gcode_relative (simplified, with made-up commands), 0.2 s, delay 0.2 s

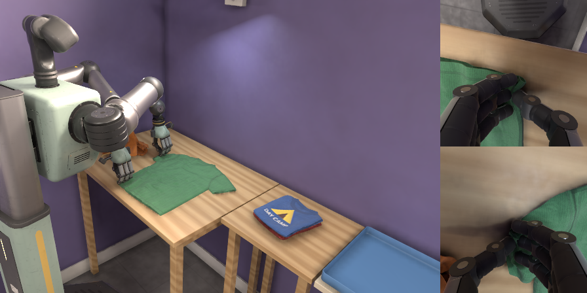R 617 46 20, 1 -11 -99, 2 -99 11, 1, tips 0 -7 142, 23 7 145, 0 12 146, -23 7 144. L 321 6 19, -1 -10 -99, 10 99 -11, 0, tips 0 7 143, 23 -5 145, 0 -10 146, -23 -6 145. Base. Camera -514 -985 788, 77 47 -43, 55 -84 6

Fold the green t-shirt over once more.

T1 G91 G1 X-0.4 Y-3.0 Z19.2 A1.8 B0.3 C-1.0 S0.0
T1 M100 (thumb) 0.0 1.8 -0.3
T1 M100 (index) 0.0 -1.1 0.0
T1 M100 (ring) 0.0 -2.1 0.0
T2 G91 G1 X-0.9 Y-1.3 Z9.9 A1.3 B-0.3 C0.0 S0.0
